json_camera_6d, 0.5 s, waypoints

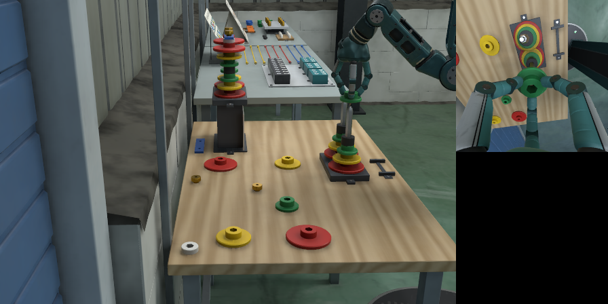R 366 -180 1588, 1 94 34, 75 21 -62, 34, tips 0 -26 152, 22 13 152, -21 12 152. Base. Camera 650, -1 -94 -35
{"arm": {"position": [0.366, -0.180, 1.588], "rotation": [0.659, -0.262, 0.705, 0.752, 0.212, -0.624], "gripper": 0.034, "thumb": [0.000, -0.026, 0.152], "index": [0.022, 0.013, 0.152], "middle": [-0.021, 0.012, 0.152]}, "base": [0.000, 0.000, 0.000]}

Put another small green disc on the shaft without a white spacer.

{"arm": {"position": [0.367, -0.128, 1.606], "rotation": [0.660, -0.261, 0.705, 0.751, 0.215, -0.624], "gripper": 0.018, "thumb": [0.000, -0.018, 0.149], "index": [0.012, 0.005, 0.148], "middle": [-0.012, 0.006, 0.148]}, "base": [0.000, 0.000, 0.000]}
